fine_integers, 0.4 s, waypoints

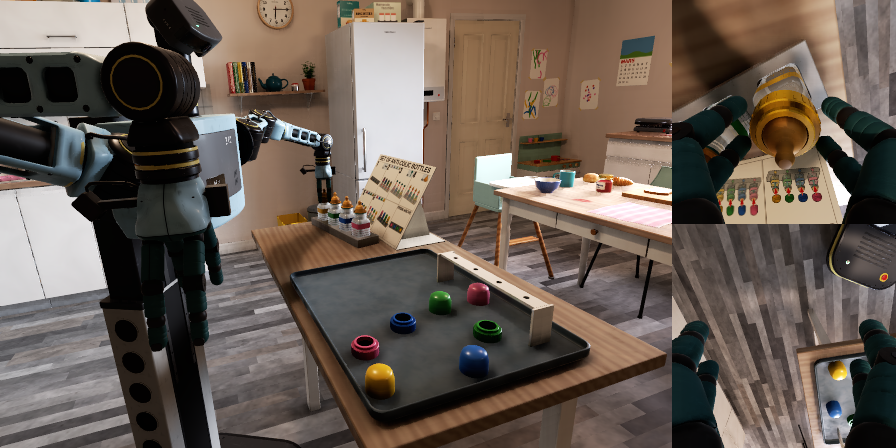R 291 -448 294, 0 0 -100, -34 94 -1, 112, tips 19 -66 131, 19 66 131, -19 66 131, -19 -66 131. L 167 757 118, 0 0 -100, -22 98 0, 56, tips 19 36 130, 19 -36 131, -19 -36 131, -19 36 131. Base. Camera 527 -804 492, -19 94 -29, 98 19 -5
29127,-44810,29367,-5409,30932,-78,11170,1858,-6594,13112,1857,6588,13114,-1857,6584,13116,-1857,-6580,13117,16655,75713,11751,3478,-31220,34,5618,1865,3630,13048,1857,-3609,13083,-1857,-3615,13074,-1857,3587,13094,0,0,0

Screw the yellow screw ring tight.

29139,-44789,29374,-5409,30932,-53,11170,1858,-6583,13116,1857,6567,13123,-1857,6567,13123,-1857,-6567,13123,16653,75654,11733,11591,-29200,28,3293,1865,2379,13050,1857,-2373,13085,-1857,-2379,13075,-1857,2350,13096,-3,25,-3
